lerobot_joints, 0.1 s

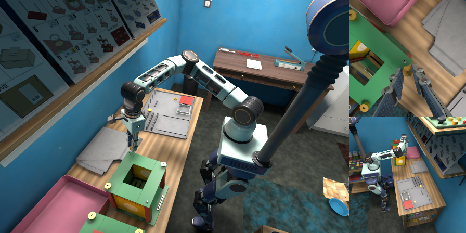R joints 26 72 93 99 -73 82 -160, 495 244 263, 6 11 -99, 81 -58 -2, 22. Torso joints 423. Base. Camera 210 686 928, 16 -71 -68, -96 -28 7
{"j1.pos": 25.5, "j2.pos": 71.7, "j3.pos": 92.8, "j4.pos": 99.4, "j5.pos": -73.0, "j6.pos": 82.4, "j7.pos": -159.8, "grip.pos": 16, "t1.pos": 422.9, "forward.pos": 0.0, "left.pos": 0.0, "turn_left.pos": 0.0}

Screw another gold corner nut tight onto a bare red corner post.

{"j1.pos": 25.0, "j2.pos": 72.0, "j3.pos": 93.2, "j4.pos": 99.5, "j5.pos": -73.6, "j6.pos": 82.4, "j7.pos": -159.9, "grip.pos": 7, "t1.pos": 423.1, "forward.pos": 0.0, "left.pos": -0.1, "turn_left.pos": 0.0}
